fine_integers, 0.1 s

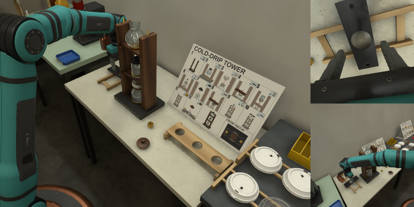R 825 110 80, -1 0 -100, -96 28 1, 70. Base. Camera -48 -600 804, 65 37 -67, 50 -87 0
82527,11040,8038,18743,-25091,-102,6980,0,0,0

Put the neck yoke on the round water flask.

82580,11097,7784,18842,-25037,-102,6980,-20,10,0
